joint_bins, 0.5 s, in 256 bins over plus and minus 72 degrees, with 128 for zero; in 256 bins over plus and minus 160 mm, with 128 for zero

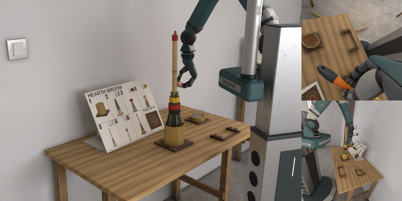R joints -38 27 123 30 164, 408 261 286, 36 48 -80, -48 -64 -60, 12, tips 15 31 124, 21 57 125, 4 58 124. Torso joints 739. Base. Camera -1152 855 719, 92 -26 -30, -27 -96 0

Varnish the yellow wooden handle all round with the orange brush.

131 131 127 126 125 0 128 128 128 128 128 128 128 128 128 128 128 128 128
